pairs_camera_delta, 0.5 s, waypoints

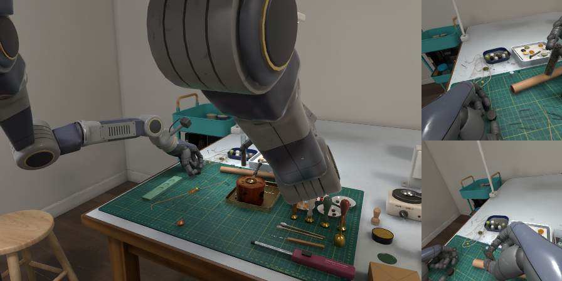R 105 17 954, -70 57 44, 35 -27 90, 3, tips 14 35 124, 16 61 125, 7 45 63, -10 44 56, -22 42 51. L -39 106 1011, 44 90 10, -35 27 -90, 16, tips 17 -25 107, 17 -69 108, 6 -43 74, -10 -40 66, -21 -39 60. Camera 401, 0 -96 -29

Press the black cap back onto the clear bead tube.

R: position x=+0 y=-1 z=+0 grip=-3 thumb thumb_x=+1 thumb_y=+9 thumb_z=-3 index index_x=+2 index_y=-11 index_z=-4 middle middle_x=+0 middle_y=+0 middle_z=+0 ring ring_x=+0 ring_y=-1 ring_z=+0 little little_x=+1 little_y=-1 little_z=+0 | L: position x=+0 y=+8 z=+2 rotation rx=+0.0 ry=-0.1 rz=-0.1 grip=+1 thumb thumb_x=+0 thumb_y=+1 thumb_z=+0 index index_x=+0 index_y=-1 index_z=+0 middle middle_x=+0 middle_y=+0 middle_z=+0 ring ring_x=+0 ring_y=+0 ring_z=+0 little little_x=+0 little_y=+0 little_z=-1
